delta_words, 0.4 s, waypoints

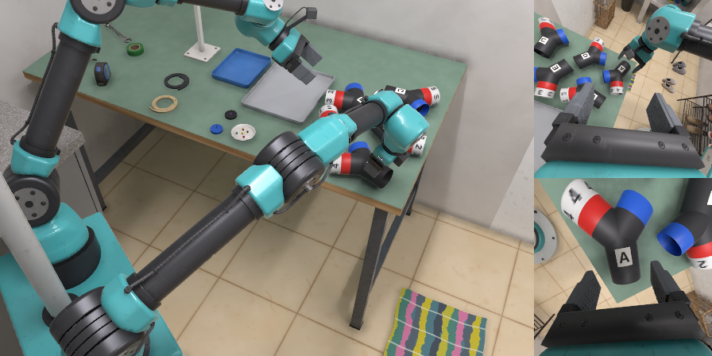R 296 1014 1008, -14 93 35, 70 -16 70, 78. L 104 787 1114, 75 62 -25, -24 -10 -97, 82. Camera 1109, -1 73 68, 100 1 0

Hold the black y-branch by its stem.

R left 7 down 63 away 23 tipaway 0 L right 0
